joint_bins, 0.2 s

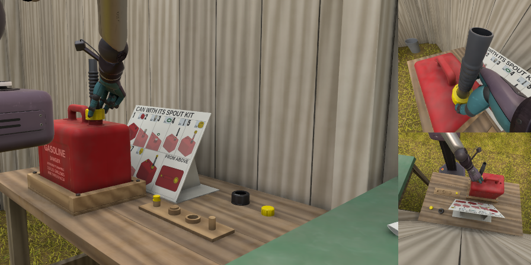R joints 3 50 36 95 20 7 -23, 548 326 275, -22 39 -89, 89 45 -2, 50, tips 14 12 125, 24 76 125, 6 77 125, -10 41 57, -21 40 52. Torso joints 716. Base. Camera -176 -590 390, 80 58 -16, 59 -81 0

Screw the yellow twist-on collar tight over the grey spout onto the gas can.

76 110 79 143 177 95 159 92 128 128 128 128 128 128 128 128 128 128 129 127 128 128 128 128 128 128 128
